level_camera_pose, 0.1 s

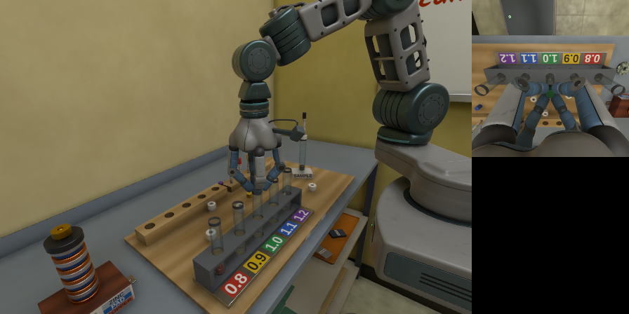R 32 258 482, 0 100 0, -100 0 -8, 14, tips 0 -17 156, 17 0 156, 0 16 156, -16 0 156. Base. Camera 424, -2 36 93, 100 6 0
R508564371500600500400500492014t500500500i500500500m500500500r500500500 B500500500

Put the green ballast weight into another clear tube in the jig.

R508564371500600500400500492000i499500499m500498499r501500499
